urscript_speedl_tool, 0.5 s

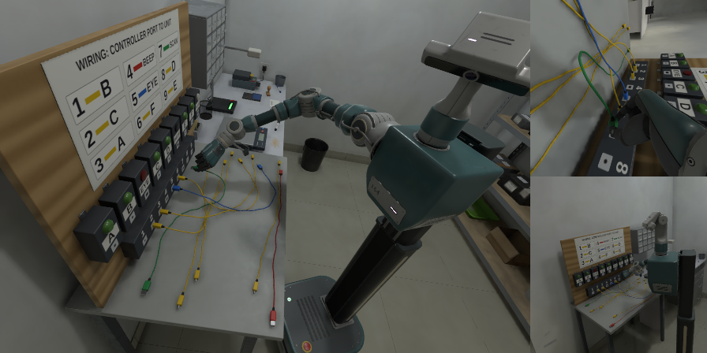R -177 689 814, -71 70 8, -10 1 -100, 4, tips 17 33 125, 16 60 125, 7 45 62, -10 43 56, -22 42 51. Base. Camera 1562, 10 65 76, 99 -15 0

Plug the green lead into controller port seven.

speedl(in_tool([-0.011, 0.003, 0.031, -0.01, -0.01, 0.00]), a=5)
rq_move(255)
set_thumb([-0.003, 0.002, -0.001])
set_index([0.000, 0.000, 0.000])
set_middle([0.000, 0.000, 0.000])
set_ring([0.000, 0.000, 0.000])
set_little([0.000, 0.000, 0.000])
set_base([0.000, 0.000, 0.000])
